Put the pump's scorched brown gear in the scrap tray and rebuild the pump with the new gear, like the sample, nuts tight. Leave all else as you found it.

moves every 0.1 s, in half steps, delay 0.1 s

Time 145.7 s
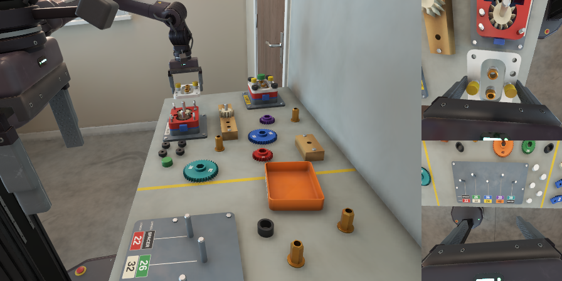C530 R455542318500600500514500401110e380463308 L468602534500600499400500497102e399504539

L498574510e515552499
L498556501e517536493
L496536497
L498518496500500500510
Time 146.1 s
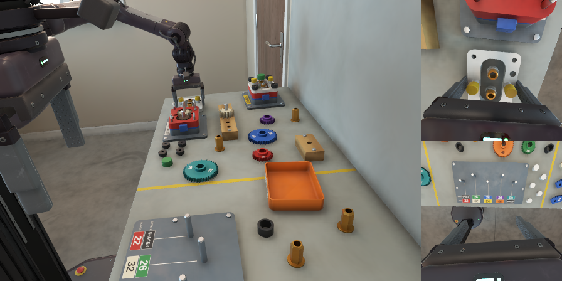C530 R455542318500600500514500401110e380463308 L468616535500600499400500497102e401512538

L499506498
hold
hold
hold
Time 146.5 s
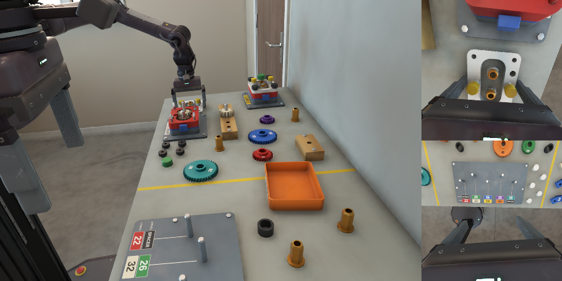C530 R455542318500600500514500401110e380463308 L468617535500600499400500497110e402513538

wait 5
L496498497
hold
L499498498
hold
hold
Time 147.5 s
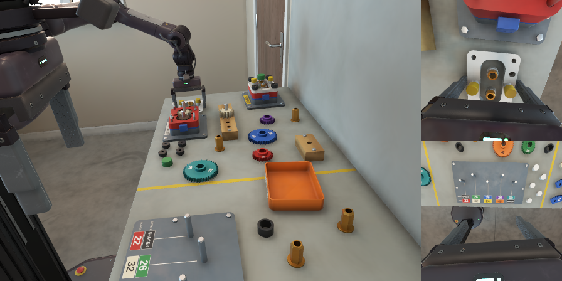C530 R455542318500600500514500401110e380463308 L468617535500600499400500497110e402513538

L497482499
L497462499
L498448501
L497440499500502500478
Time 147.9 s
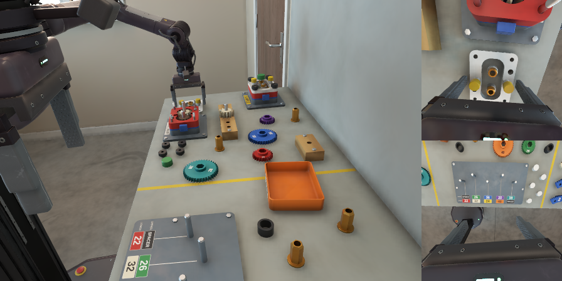C530 R455542318500600500514500401110e380463308 L468608535500600499400500497110e400510539

L497434495500510500500
L498430488500520500460
L496426459500534500460
L496428428500548500460
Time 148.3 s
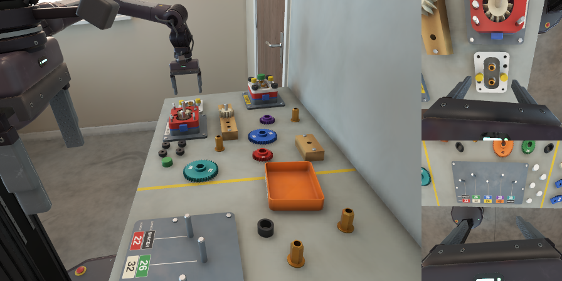C530 R455542318500600500514500401110e380463308 L468595531500600499401500513077e397505539

L495452401503560501467e519468485
L495480383501568502465e535472477
L494496377500570500500
L495502378500568500500
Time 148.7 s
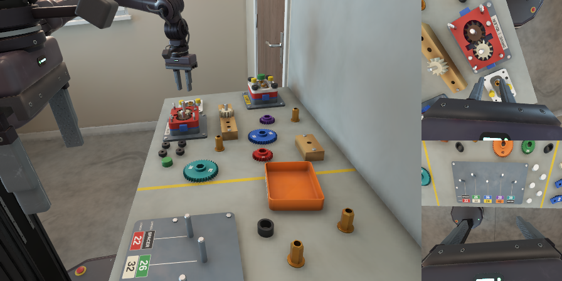C530 R455542317500600500514500401110e380463308 L467588506500600500419500559028e402499536

L495504387500562500500
L495508401498554501500
L495524435498540501500
L496540466497526499500e525508482
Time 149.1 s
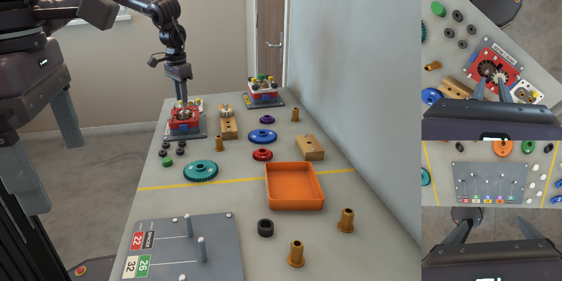C530 R455542317500600500514500401110e380463308 L467591485499600501449499586028e412499529

L496544488497512499500
L497540499500504500500
L499534503
L498526501499500498472
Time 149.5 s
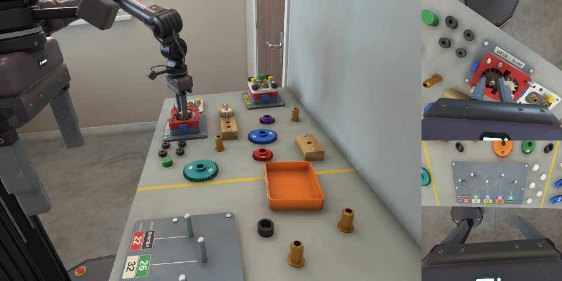C530 R455542318500600500514500401110e380462308 L467600483499600500455500589028e415502527

L496514502
hold
hold
hold
